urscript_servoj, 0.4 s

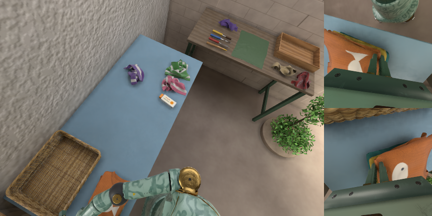R joints 95 -21 -114 39 -120 112 33, 520 42 61, -6 -34 -94, -17 -92 35, 9. L joints 78 40 -89 122 99 -82 95, 377 68 62, -5 -33 -94, 16 93 -34, 8. Torso joints 275. Base. Camera 284 -177 1148, 1 -44 -90, -96 -26 12
servoj([1.6534, -0.3619, -1.9838, 0.6752, -2.0910, 1.9521, 0.5834]) # right
rq_move(234) # right
servoj([1.3635, 0.6941, -1.5466, 2.1261, 1.7212, -1.4350, 1.6515]) # left
rq_move(236) # left
set_torso([0.275])
set_base([0.000, 0.000, 0.0000])

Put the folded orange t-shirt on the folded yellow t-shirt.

servoj([1.6314, -0.3813, -1.9776, 0.6335, -2.0899, 1.9239, 0.5724]) # right
rq_move(242) # right
servoj([1.3530, 0.7097, -1.5479, 2.1179, 1.7171, -1.4305, 1.6279]) # left
rq_move(242) # left
set_torso([0.274])
set_base([0.000, 0.000, -0.0002])
